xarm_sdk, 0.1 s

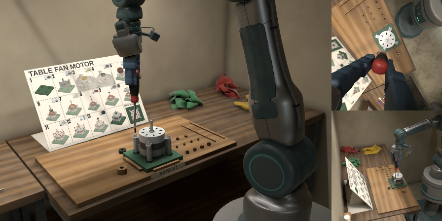R 507 108 279, 1 2 -100, -73 68 1, 31. Base. Camera -441 611 579, 78 -51 -35, -56 -83 -2
arm.set_servo_cartesian([506.7, 107.9, 279.0, 179.7, 1.2, -132.7])
arm.set_gripper_position(292)
base.move(0.0, 0.0, 0.0)

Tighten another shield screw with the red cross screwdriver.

arm.set_servo_cartesian([504.1, 101.4, 279.5, 180.0, 0.7, -101.2])
arm.set_gripper_position(211)
base.move(-0.1, -0.1, 0.0)
